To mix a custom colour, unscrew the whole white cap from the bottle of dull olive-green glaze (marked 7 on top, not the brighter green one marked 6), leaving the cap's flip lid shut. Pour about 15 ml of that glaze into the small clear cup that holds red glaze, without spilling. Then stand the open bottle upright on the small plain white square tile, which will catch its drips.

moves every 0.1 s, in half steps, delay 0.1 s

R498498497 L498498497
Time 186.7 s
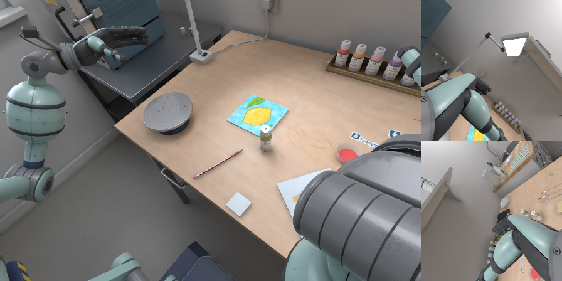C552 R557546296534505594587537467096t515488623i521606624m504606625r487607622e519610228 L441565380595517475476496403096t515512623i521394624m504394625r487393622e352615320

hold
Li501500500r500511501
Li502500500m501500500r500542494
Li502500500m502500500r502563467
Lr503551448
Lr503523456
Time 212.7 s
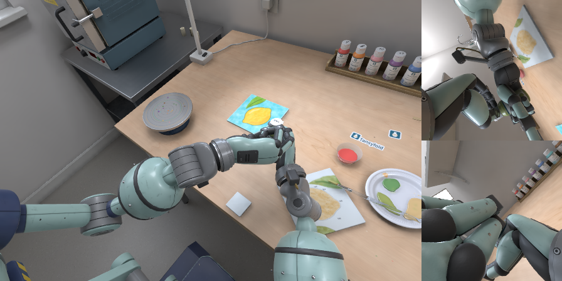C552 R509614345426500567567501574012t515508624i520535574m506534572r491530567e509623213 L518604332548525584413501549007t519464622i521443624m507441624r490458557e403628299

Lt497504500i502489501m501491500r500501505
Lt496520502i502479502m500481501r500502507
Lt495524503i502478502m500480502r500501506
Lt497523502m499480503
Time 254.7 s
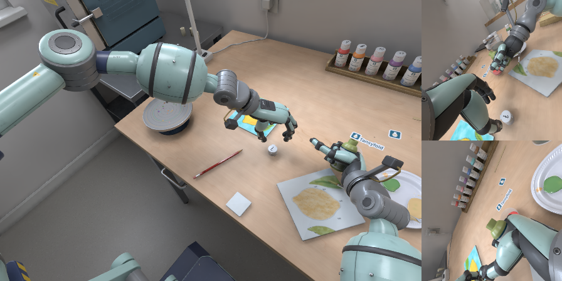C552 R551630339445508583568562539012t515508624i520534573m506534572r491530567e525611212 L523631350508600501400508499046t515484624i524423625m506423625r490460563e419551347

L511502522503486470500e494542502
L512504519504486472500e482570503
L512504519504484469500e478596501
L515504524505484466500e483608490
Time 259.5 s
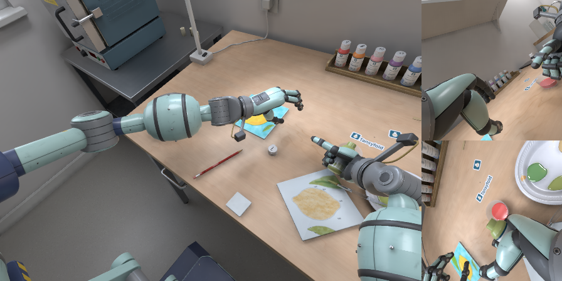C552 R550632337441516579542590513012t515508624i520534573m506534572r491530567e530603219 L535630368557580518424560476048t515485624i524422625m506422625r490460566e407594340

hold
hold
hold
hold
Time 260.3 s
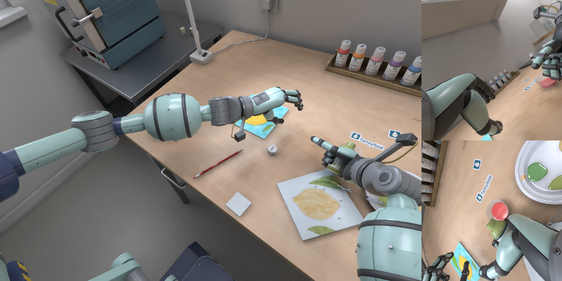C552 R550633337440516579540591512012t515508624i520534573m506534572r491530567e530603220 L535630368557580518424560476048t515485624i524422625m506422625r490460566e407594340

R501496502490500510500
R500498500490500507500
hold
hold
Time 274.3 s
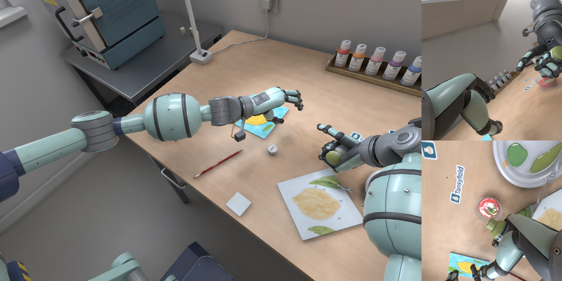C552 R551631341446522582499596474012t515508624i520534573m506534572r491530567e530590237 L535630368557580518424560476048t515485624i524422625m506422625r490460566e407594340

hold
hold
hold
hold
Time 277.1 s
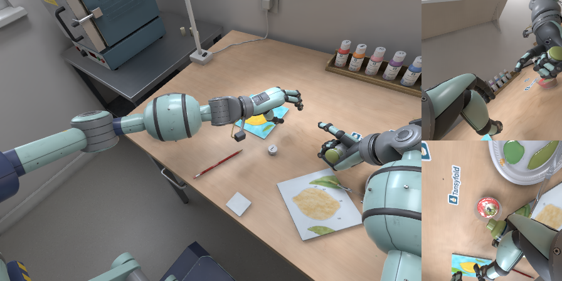C552 R551631342449522583494596472012t515508624i520534573m506534572r491530567e530590238 L535630368557580518424560476048t515485624i524422625m506422625r490460566e407594340

hold
hold
hold
hold
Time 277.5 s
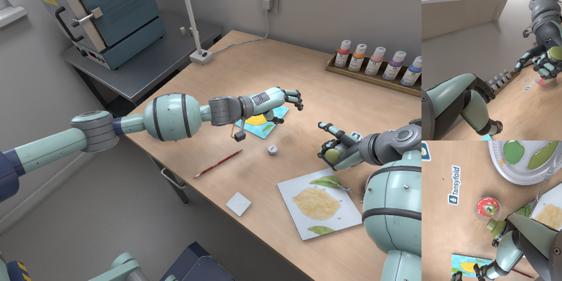C552 R551631342449522583494596472012t515508624i520534573m506534572r491530567e530590238 L535630368557580518424560476048t515485624i524422625m506422625r490460566e407594340

R495494496496506505500
R496492498493510508500
hold
hold
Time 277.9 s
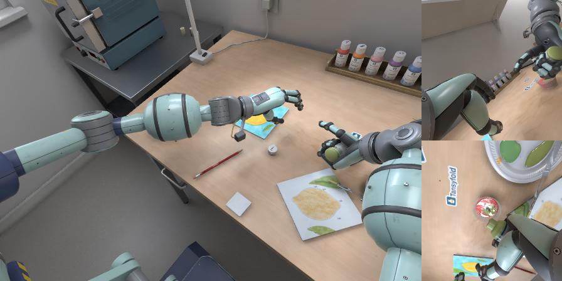C552 R552630342452522585489595469012t515508624i520534573m506534572r491530567e530589239 L535630368557580518424560476048t515485624i524422625m506422625r490460566e407594340

hold
hold
hold
hold
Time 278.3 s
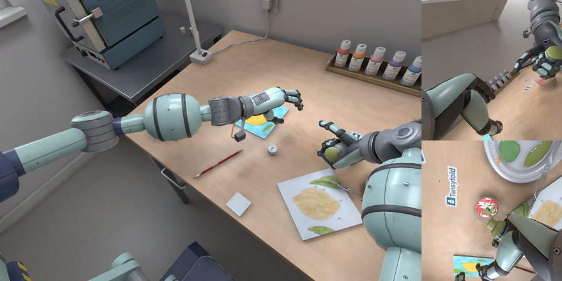C552 R552630342452522585489594469012t515508624i520534573m506534572r491530567e530589239 L535630368557580518424560476048t515485624i524422625m506422625r490460566e407594340

hold
hold
hold
hold
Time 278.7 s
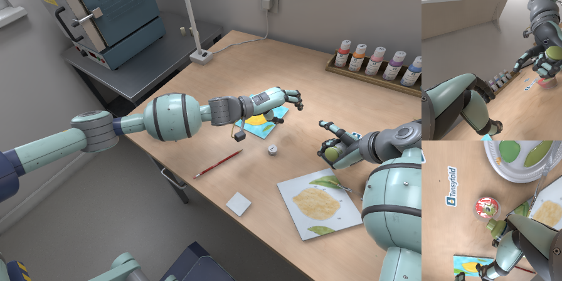C552 R552630342452522585489594469012t515508624i520534573m506534572r491530567e530589239 L535630368557580518424560476048t515485624i524422625m506422625r490460566e407594340

hold
hold
hold
hold
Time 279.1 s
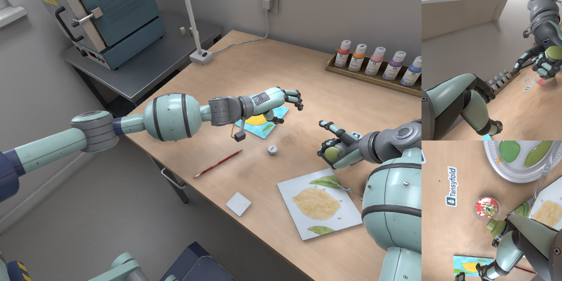C552 R552630342452522585489594469012t515508624i520534573m506534572r491530567e530589239 L535630368557580518424560476048t515485624i524422625m506422625r490460566e407594340

hold
hold
hold
hold
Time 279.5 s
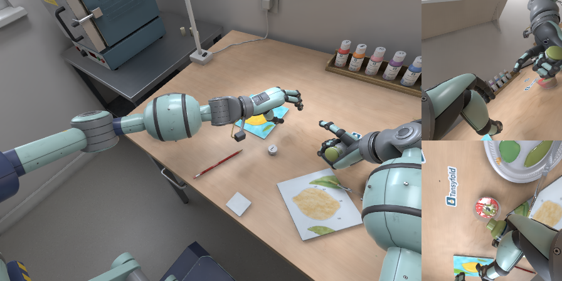C552 R552630342452522585489594469012t515508624i520534573m506534572r491530567e530589239 L535630368557580518424560476048t515485624i524422625m506422625r490460566e407594340

hold
hold
hold
hold
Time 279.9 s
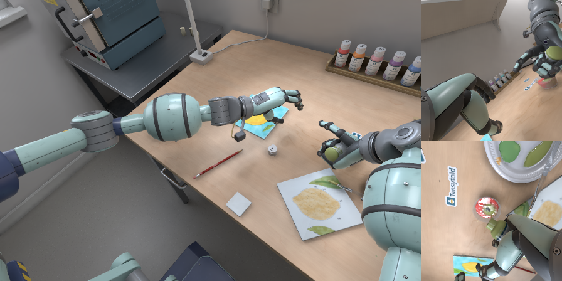C552 R552630342452522585489594469012t515508624i520534573m506534572r491530567e530589239 L535630368557580518424560476048t515485624i524422625m506422625r490460566e407594340

hold
hold
R495496494502500499500
R492498489507492492500
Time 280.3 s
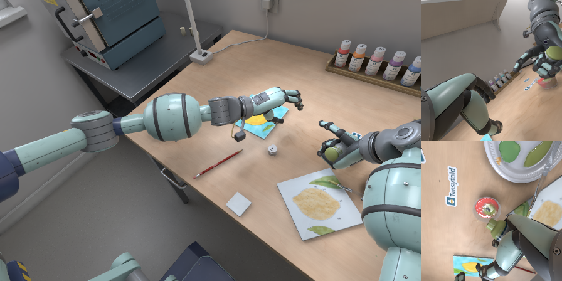C552 R552630342452522585490595469012t515508624i520534573m506534572r491530567e530589239 L535630368557580518424560476048t515485624i524422625m506422625r490460566e407594340

R491502482512482483500
R493504480514476479500
R493504480517476480500
R494502482517476480500
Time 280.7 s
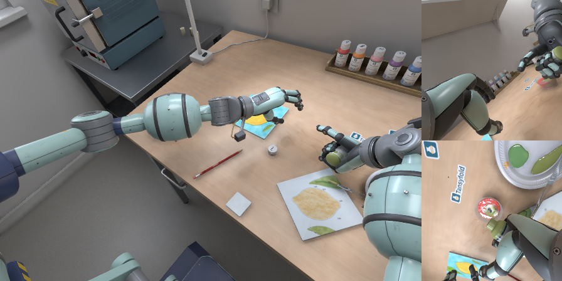C552 R551632339442521578506597478012t515508624i520534573m506534572r491530567e530592235 L535630368557580518424560476048t515485624i524422625m506422625r490460566e407594340

R495500481519480478500
R496500488521488479500
R497500492525496476500e499514486
R499498496525500476500e498516484
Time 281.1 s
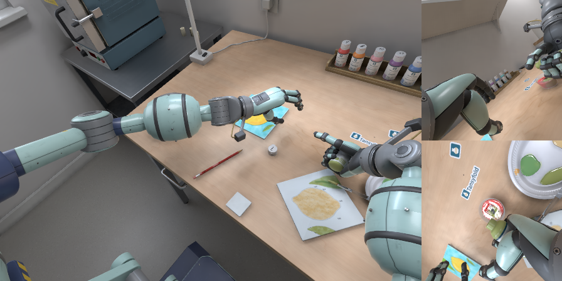C552 R550632338437519575523597495012t515508624i520534573m506534572r491530567e531596229 L535630368557580518424560476048t515485624i524422625m506422625r490460566e407594340

R500496497526500475500
R496496495526502475500
R495496494526502475500
R495496494523502477500
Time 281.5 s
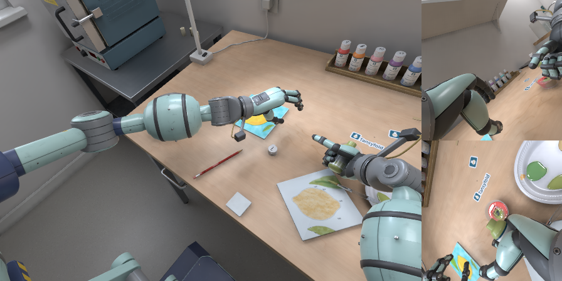C552 R550632337440516579541590512012t515508624i520534573m506534572r491530567e530603220 L535631368557580518424560476048t515485624i524422625m506422625r490460566e407594340

R499494496521500479500
R502494499520500480500
R500496500518502484500
R499496498510502490500
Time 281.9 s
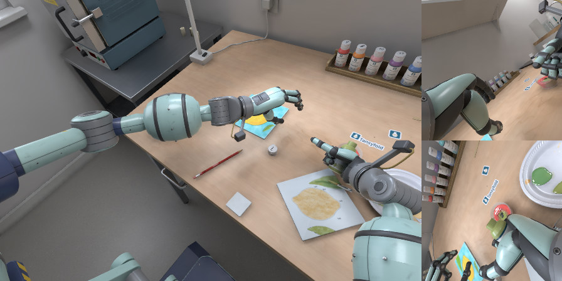C552 R551632338443513581553581525012t515508624i520534573m506534572r491530567e528607215 L535630368557580518424560476048t515485624i524422625m506422625r490460566e407594340

hold
hold
hold
hold
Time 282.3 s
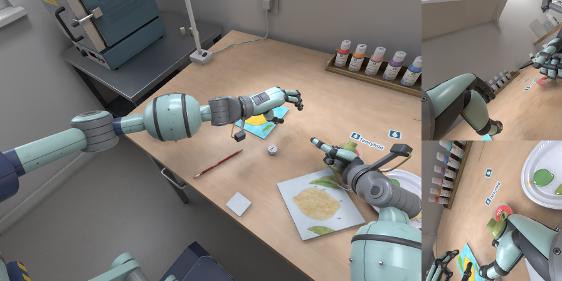C552 R551632338443513581555580526012t515508624i520534573m506534572r491530567e528607215 L535630368557580518424560476048t515485624i524422625m506422625r490460566e407594340

hold
hold
hold
hold
